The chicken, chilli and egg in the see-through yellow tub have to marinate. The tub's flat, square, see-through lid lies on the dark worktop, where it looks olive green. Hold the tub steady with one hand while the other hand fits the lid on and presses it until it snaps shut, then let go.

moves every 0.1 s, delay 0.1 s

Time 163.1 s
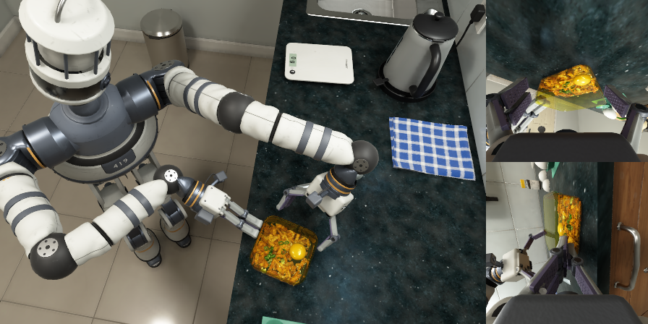C559 R504703326585540465463592515000e406674300 L532700326457584467561500421120e495650371

hold
hold
hold
hold
hold
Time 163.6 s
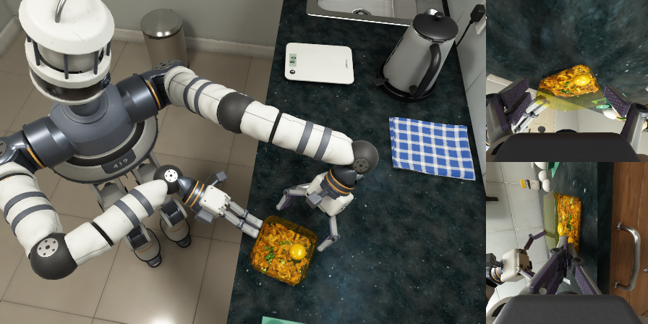C559 R504703326585540465463592515000e406674300 L532700326457584467561500421120e495650371

hold
hold
hold
hold
hold
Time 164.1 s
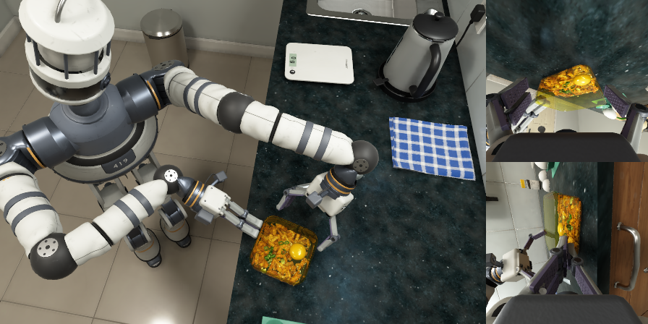C559 R504703326585540465463592515000e406674300 L532700326457584467561500421120e495650371

hold
hold
hold
hold
hold
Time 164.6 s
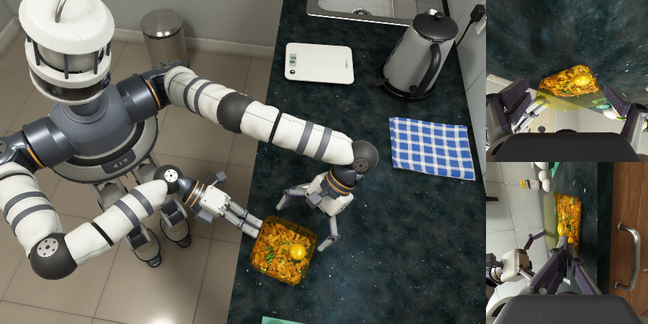C559 R504703326585540465463592515000e406674300 L532700326457584467561500421120e495650371

hold
hold
hold
hold
hold
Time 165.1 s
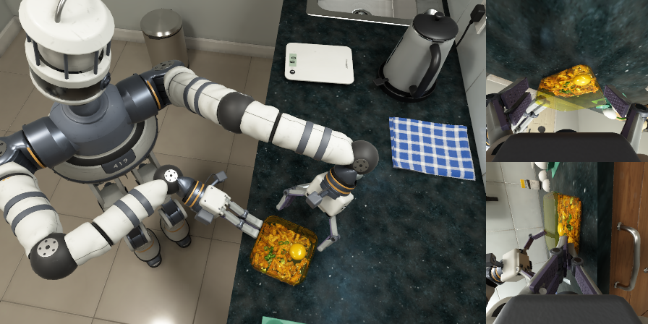C559 R504703326585540465463592515000e406674300 L532700326457584467561500421120e495650371

hold
hold
hold
hold
hold
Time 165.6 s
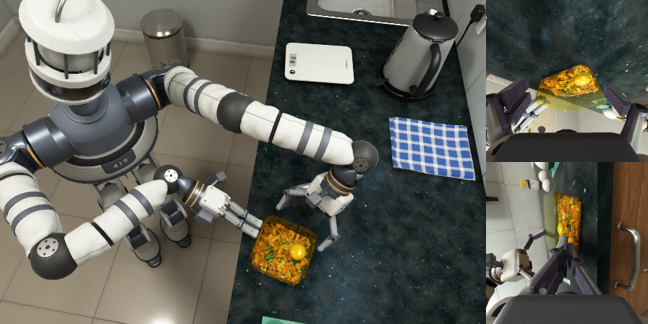C559 R504703326585540465463592515000e406674300 L532700326457584467561500421120e495650371

hold
hold
hold
hold
hold
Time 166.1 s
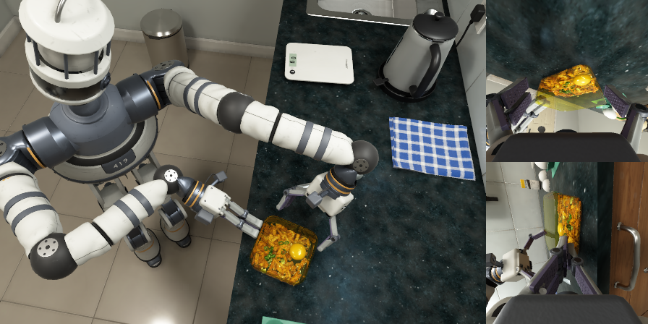C559 R504703326585540465463592515000e406674300 L532700326457584467561500421120e495650371

hold
hold
hold
hold
hold
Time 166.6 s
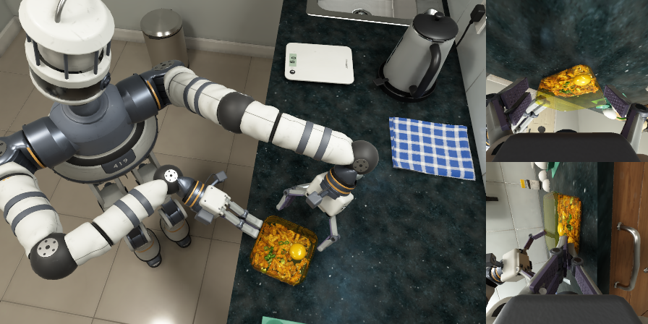C559 R504703326585540465463592515000e406674300 L532700326457584467561500421120e495650371

hold
hold
hold
hold
hold
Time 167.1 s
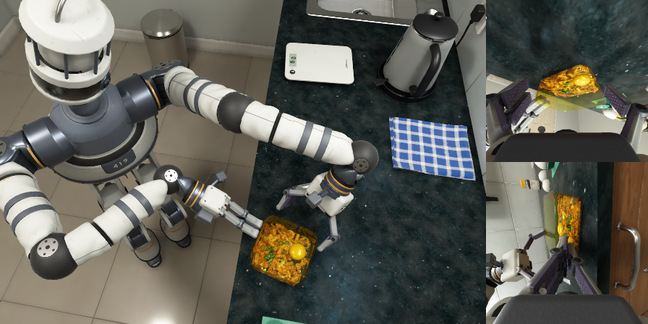C559 R504703326585540465463592515000e406674300 L532700326457584467561500421120e495650371

hold
hold
hold
hold
hold
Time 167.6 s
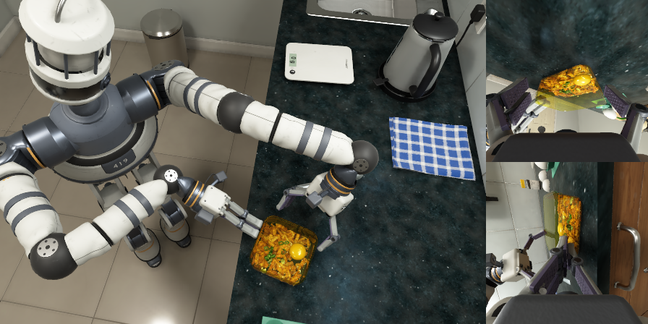C559 R504703326585540465463592515000e406674300 L532700326457584467561500421120e495650371

hold
hold
hold
hold
hold
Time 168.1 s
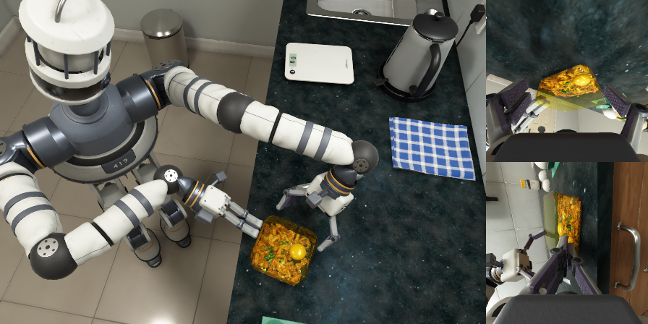C559 R504703326585540465463592515000e406674300 L532700326457584467561500421120e495650371

hold
hold
hold
hold
hold
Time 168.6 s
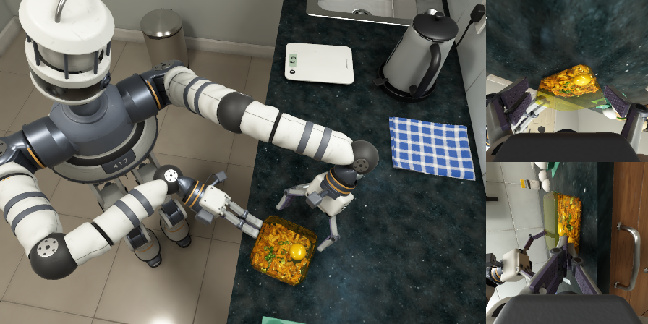C559 R504703326585540465463592515000e406674300 L532700326457584467561500421120e495650371

hold
hold
hold
hold
hold
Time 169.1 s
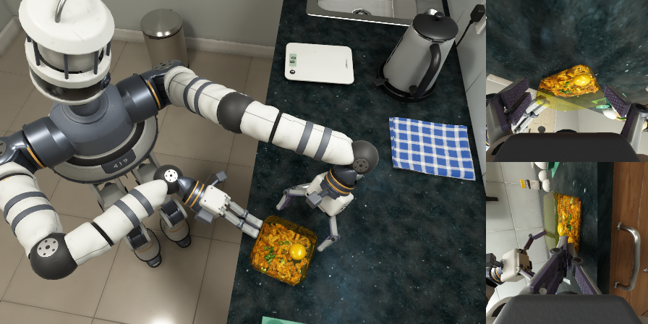C559 R504703326585540465463592515000e406674300 L532700326457584467561500421120e495650371

hold
hold
hold
hold
hold
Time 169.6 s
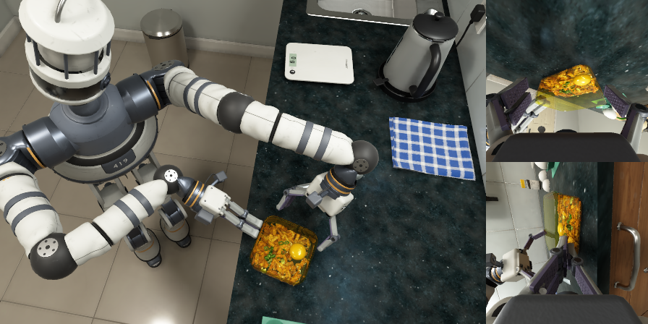C559 R504703326585540465463592515000e406674300 L532700326457584467561500421120e495650371

hold
hold
hold
hold
hold
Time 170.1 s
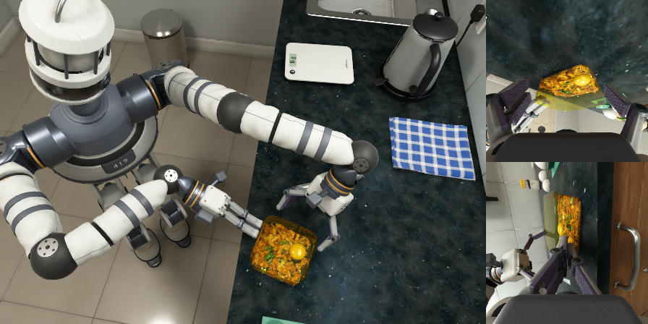C559 R504703326585540465463592515000e406674300 L532700326457584467561500421120e495650371

hold
hold
hold
hold
hold
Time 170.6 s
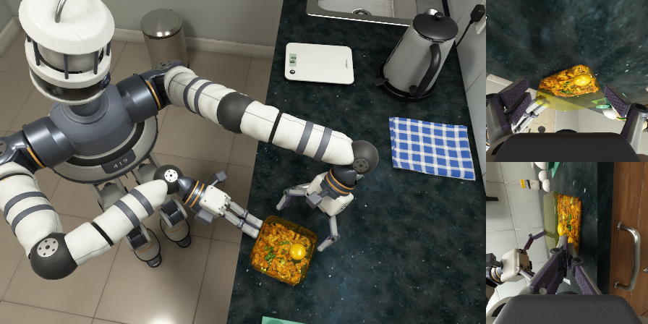C559 R504703326585540465463592515000e406674300 L532700326457584467561500421120e495650371

hold
hold
hold
hold
hold
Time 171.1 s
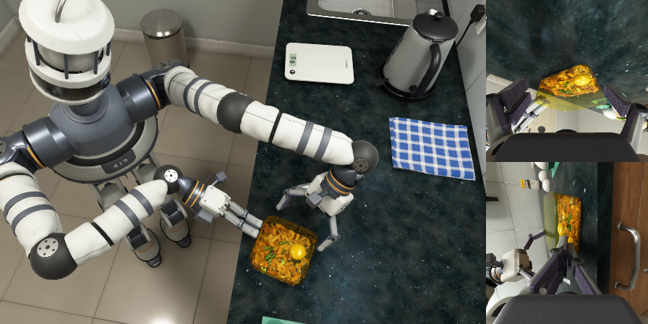C559 R504703326585540465463592515000e406674300 L532700326457584467561500421120e495650371

hold
hold
hold
hold
hold
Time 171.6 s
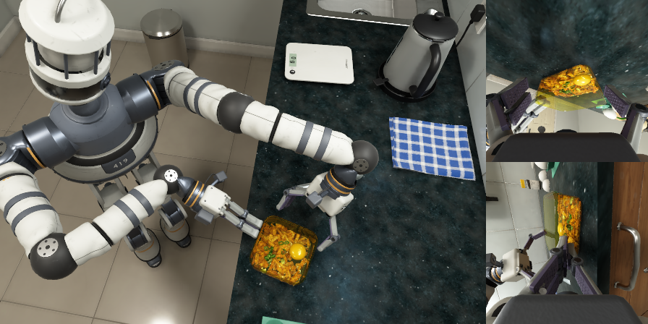C559 R504703326585540465463592515000e406674300 L532700326457584467561500421120e495650371

hold
hold
hold
hold
hold
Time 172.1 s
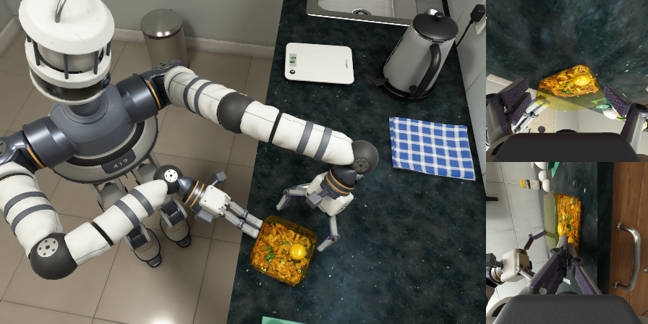C559 R504703326585540465463592515000e406674300 L532700326457584467561500421120e495650371

hold
hold
hold
hold
hold
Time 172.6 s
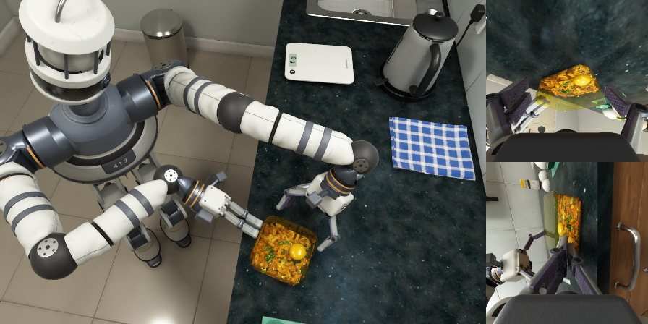C559 R504703326585540465463592515000e406674300 L532700326457584467561500421120e495650371

hold
hold
hold
hold
hold
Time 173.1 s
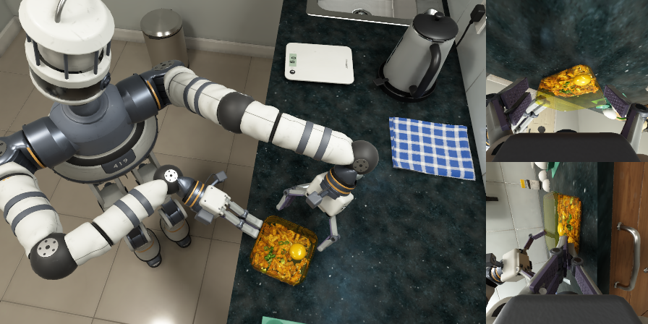C559 R504703326585540465463592515000e406674300 L532700326457584467561500421120e495650371

hold
hold
hold
hold
hold
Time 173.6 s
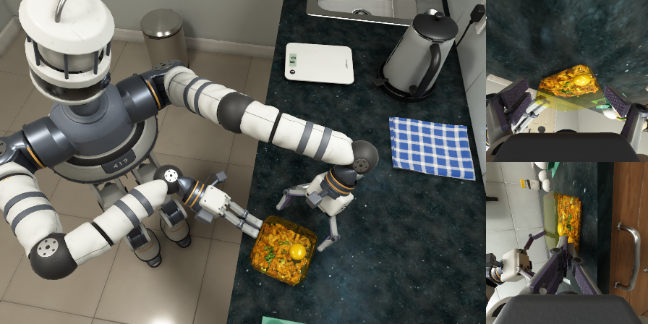C559 R504703326585540465463592515000e406674300 L532700326457584467561500421120e495650371

hold
hold
hold
hold
hold
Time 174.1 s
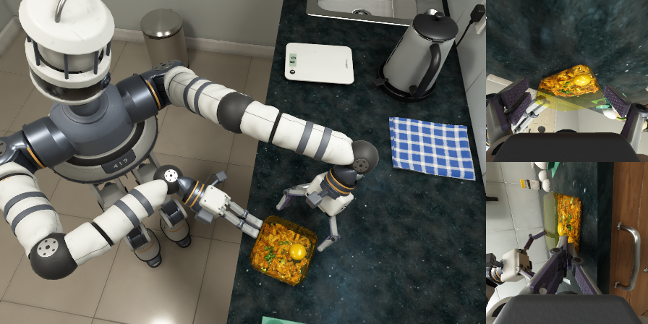C559 R504703326585540465463592515000e406674300 L532700326457584467561500421120e495650371

hold
hold
hold
hold
hold
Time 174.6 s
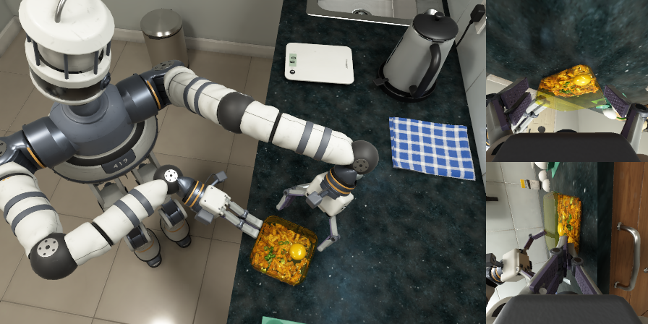C559 R504703326585540465463592515000e406674300 L532700326457584467561500421120e495650371

hold
hold
hold
hold
hold
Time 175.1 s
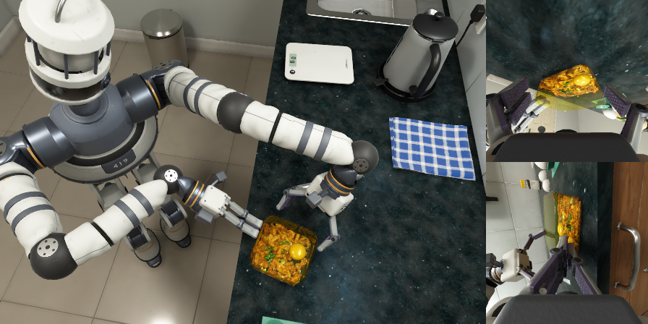C559 R504703326585540465463592515000e406674300 L532700326457584467561500421120e495650371

hold
hold
hold
hold
hold
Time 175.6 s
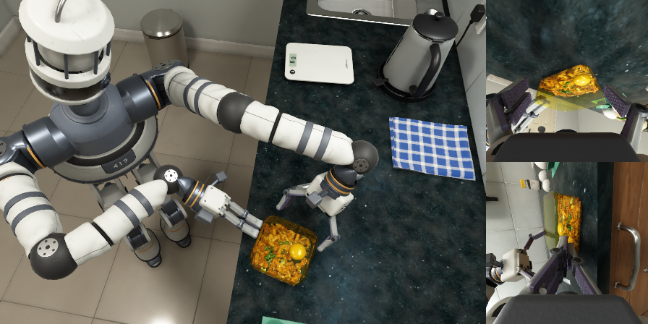C559 R504703326585540465463592515000e406674300 L532700326457584467561500421120e495650371

hold
hold
hold
hold
hold
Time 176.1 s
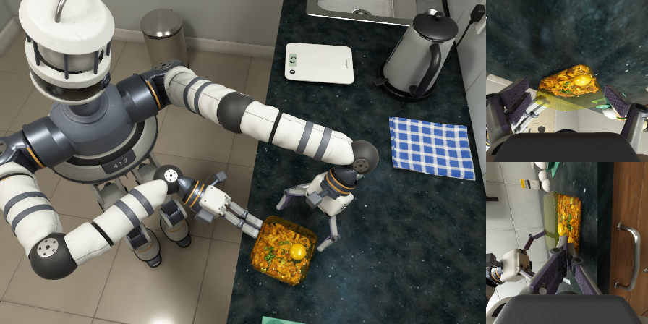C559 R504703326585540465463592515000e406674300 L532700326457584467561500421120e495650371

hold
hold
hold
hold
hold
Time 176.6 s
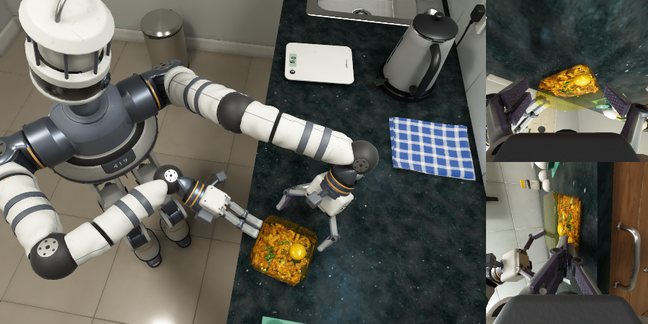C559 R504703326585540465463592515000e406674300 L532700326457584467561500421120e495650371

hold
hold
hold
hold
hold
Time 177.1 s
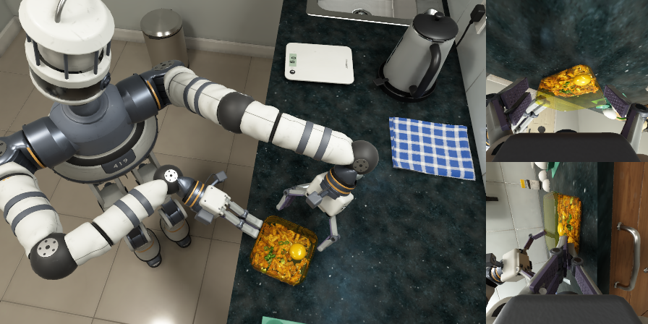C559 R504703326585540465463592515000e406674300 L532700326457584467561500421120e495650371

hold
hold
R494500503 L501497500
R487498504499499500500 L503491500500501499500
R477491502495495502500 L502481500500505497500
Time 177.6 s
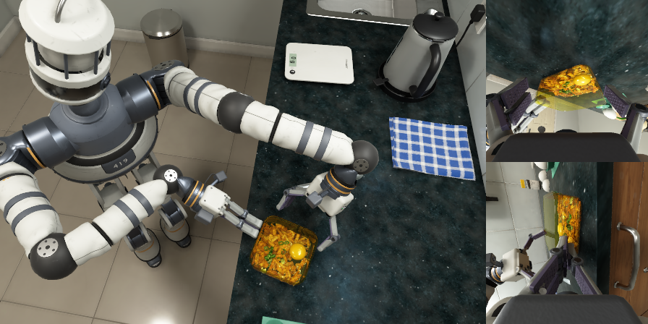C559 R502702327585540465463592515000e405673299 L533700326457584467561501421120e496650372

R471485499492491503500 L501475500500510494500
R478487498494492502500 L500481500501508495500
L500493500
R500500500499499501500
R500500500
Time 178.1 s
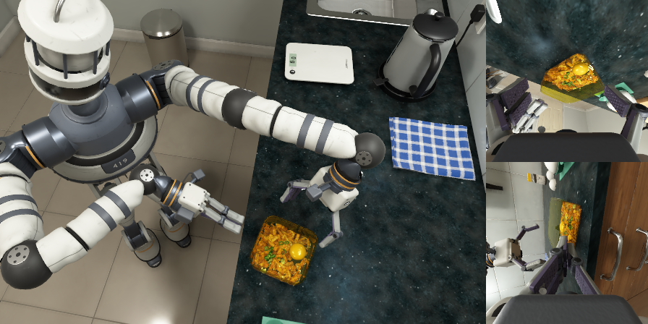C559 R493698327587539470460592504000e397668295 L533692326460587472553498415120e498650374

hold
hold
R497496493495494502540 L500498500500505498470
R494493487490488504540 L500495499500509495500
R492492483488485504540 L498493498501511493500
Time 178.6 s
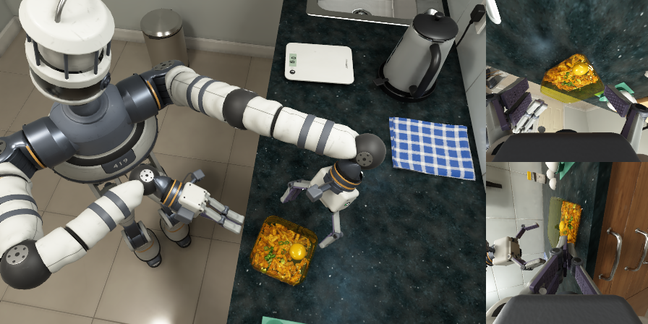C559 R493697325588540473458591497000e393665293 L533691326460588474549497413120e498651374

R493494483488485505540 L498494498501512493500
R495496484488485505540 L498496498501512493500
R497497485487485505540 L497496497500512494500
R498498486487485504540e480487498 L495496496501512494500
R499499487488485505540e485485500 L495497496501511493500e500505497
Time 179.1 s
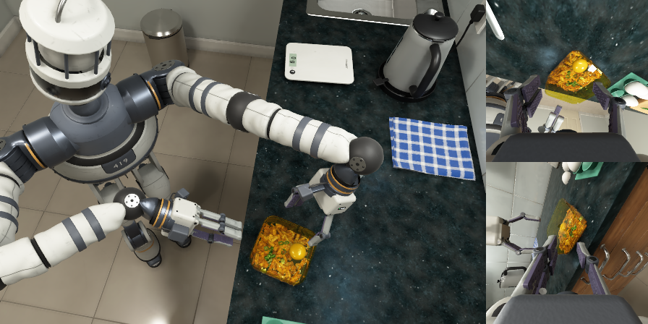C559 R490694317590542488456583465046e381658289 L532688324467593483530493405090e501655375

R500501488488485505540 L496499496501511493500e493498493
R501499490488485504523 L495496495500512493500e490493493
R501505491488485505500 L494501495501512494500
R503503492488485505500 L495499493501511494500e489495493
R504504494487485505500 L495499494501511494500e485493490
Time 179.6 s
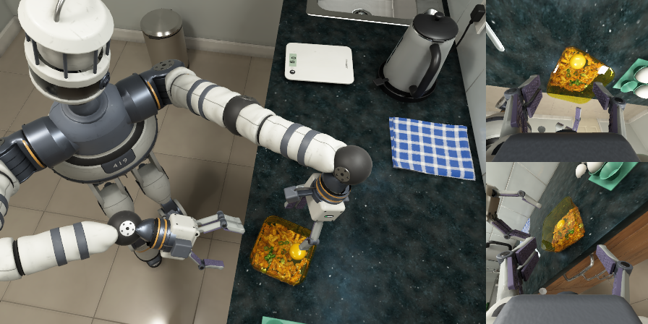C559 R491695312588548502464569437100e378646294 L529687322476597491508493401090e497653371

R504504494487485505500 L493500494501512493500e480489487
R505503493487485505500 L494500494501512493500e478491488
R506500493487486504500 L494499493500511493500e477489489
R504509496488486506500 L494506494501511493500
R505505496487486505500 L495500493501512492500
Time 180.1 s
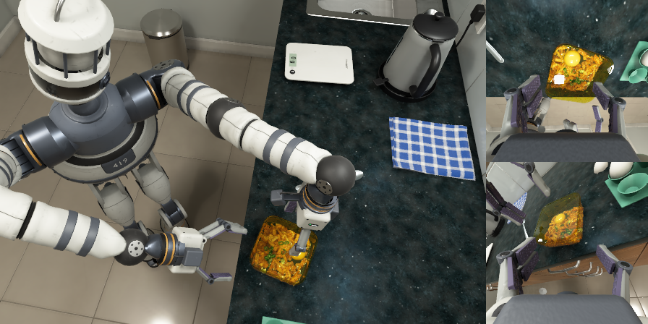C559 R493698309581557513479550416100e392628315 L526688319485599496487494401090e486649365

R505506498487485505500 L494501494501512492500
R506507499487485505500 L495503495501511493500
R506506499488485505500 L495504494501511493500
R506506499488486505500 L495504495501511494500
R507506500487486505500 L495505495501507496500
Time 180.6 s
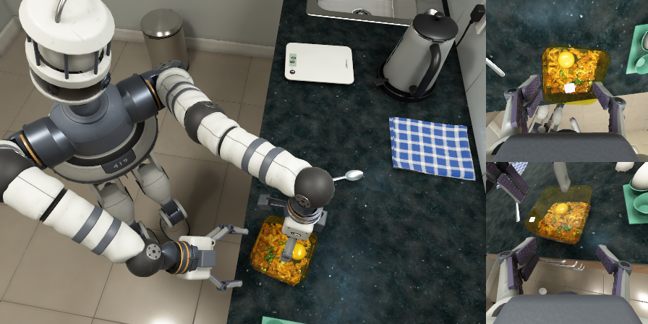C559 R496700307571567521501529404100e402630322 L523689316497600499466498406090e476646361

R507506500487485504500e513510503 L496505496
R508506501487485504500e512512499 L497506497
R507506500488486504500e509512497 L497506497
R508506502488485505500e511515497 L498507498
R509505501488486504500e512514500 L499506499
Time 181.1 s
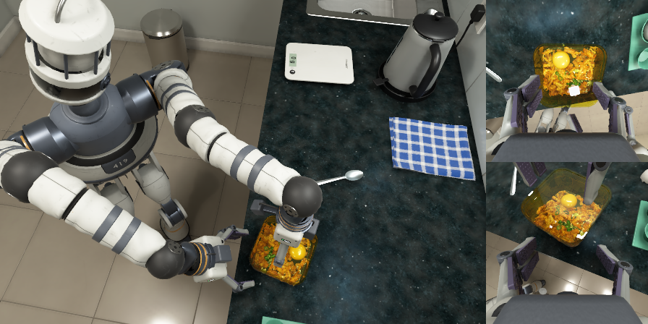C559 R499703308560577522525508404100e409636323 L522692314500600500463500407090e473647359

R510506502492491503500e511513502 L500505500
R510505503e507510501
R510505504e506510499 L500501500
R509504503e505509497
R508502502
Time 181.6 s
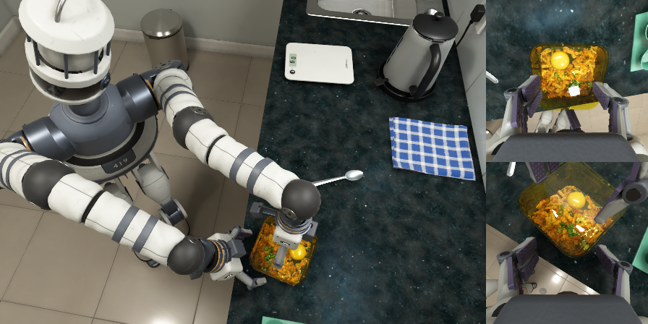C559 R504706309554581521536500407100e413642323 L522694314500600500463500407090e473647359

R506501502
R504500501
hold
hold
hold
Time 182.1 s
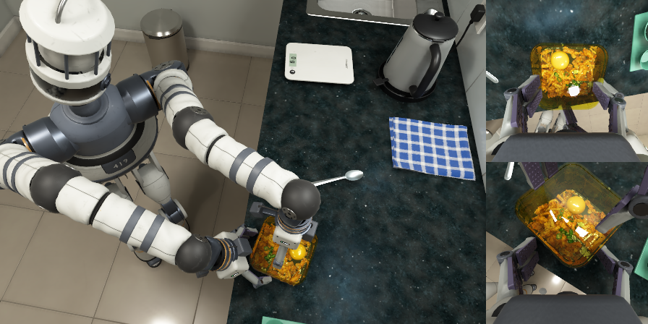C559 R507706310555581521535500407100e414644323 L522694314500600500463500407090e473647359

hold
R501500500 L500502500
R502500501 L500505500
R503500501 L500506500
L500505500
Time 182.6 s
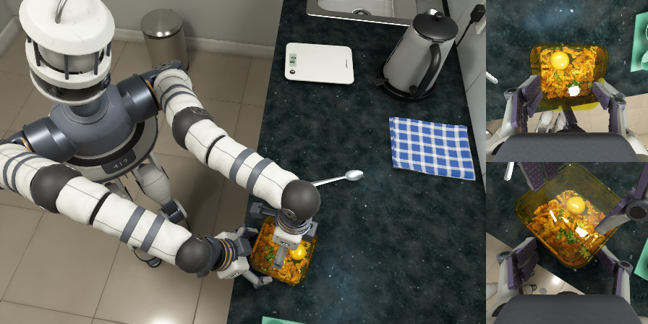C559 R507706310555581521535500406100e415645323 L522695314500600500463500407090e472648358

Re499501496
hold
hold
hold
L500500500
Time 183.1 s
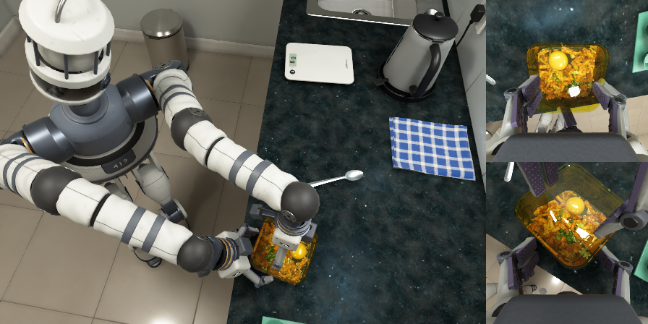C559 R507706310555581521535500406100e414645322 L522696314500600500463500407090e472648358

hold
hold
hold
hold
L500501500
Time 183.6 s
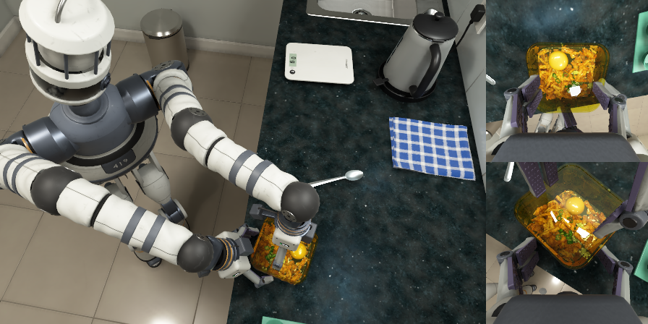C559 R507706310555581521535500406100e414645322 L522696314500600500463500407090e472648358

L500502500
L500502500
L500502500
L500502500
hold
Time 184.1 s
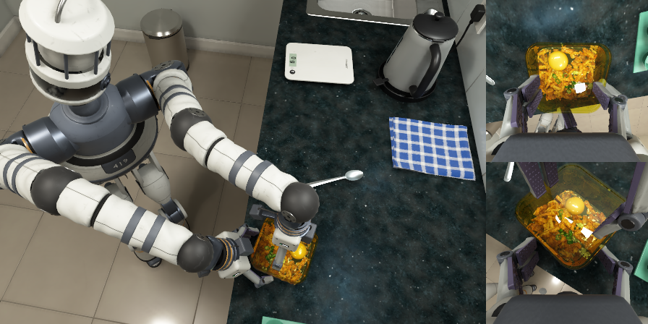C559 R507706310555581521535500406100e414645322 L522696314500600500463500407090e471648358

hold
R501500500 L500502500
hold
hold
hold
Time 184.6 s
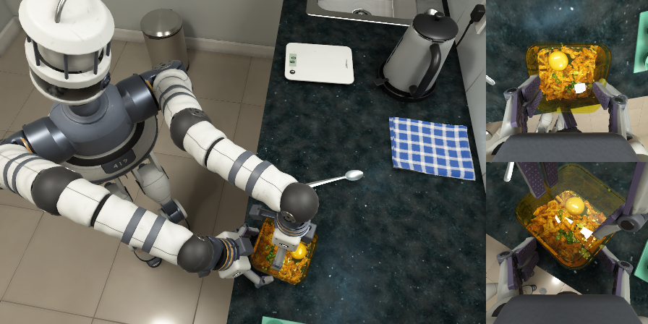C559 R507706310555581521535500407100e415645322 L521696314500600500463500407090e471648358

hold
R500500500
hold
hold
hold
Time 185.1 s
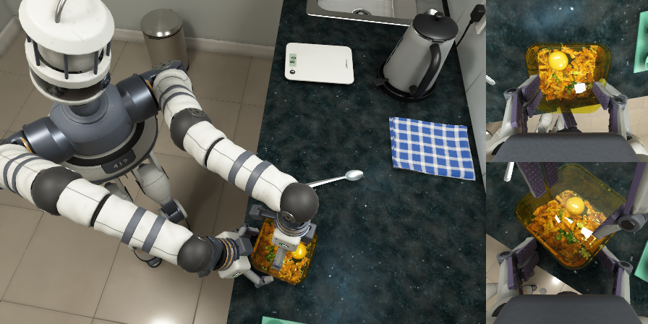C559 R507706310555581521535500406100e414645322 L521696314500600500463500407090e471648358

hold
hold
hold
hold
hold
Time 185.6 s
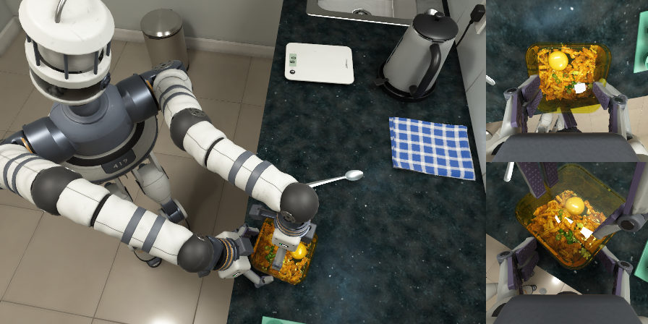C559 R507706310555581521535500406100e414645322 L521696314500600500462500407090e471648358

hold
hold
hold
hold
hold
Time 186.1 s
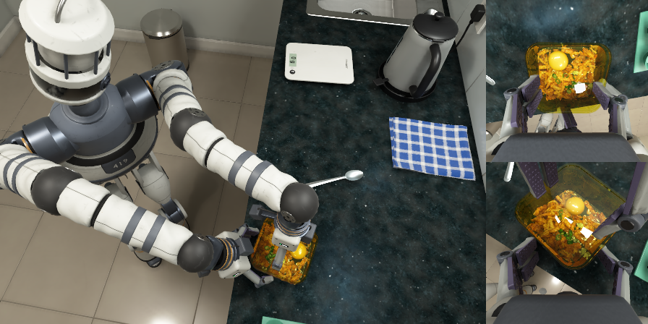C559 R507706310555581521535500406100e414645322 L521696314500600500462500407090e471648358

hold
hold
hold
hold
hold
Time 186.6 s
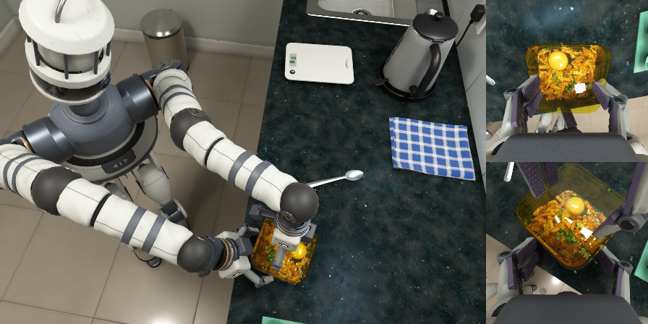C559 R507706310555581521535500406100e414645322 L521696314500600500463500407090e471648358

hold
hold
hold
hold
hold
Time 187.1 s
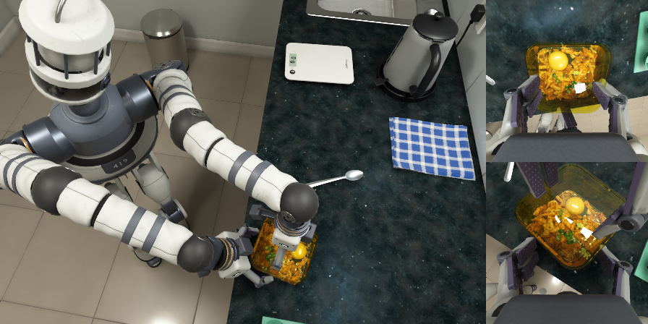C559 R507706310555581521535500406100e414645322 L521696314500600500463500407090e471648358

hold
hold
hold
hold
hold
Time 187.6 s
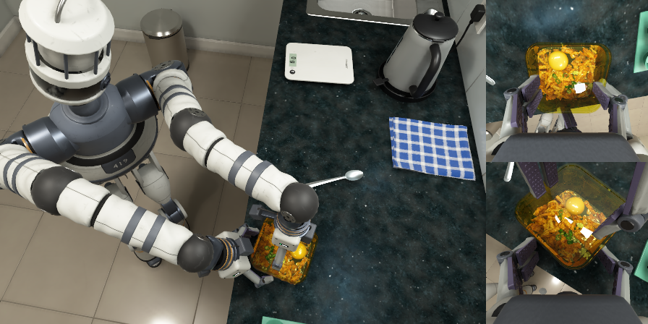C559 R507706310555581521535500406100e414645322 L521696314500600500463500407090e471648358

hold
hold
hold
hold
hold
